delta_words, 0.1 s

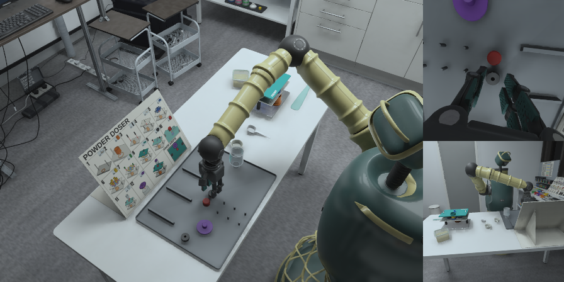R -9 1132 771, -1 100 0, -74 0 68, 37. Base. Camera 1185, -1 75 67, 100 1 0

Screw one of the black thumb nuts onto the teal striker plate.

R down 4 near 1 tipaway 0 B500500500
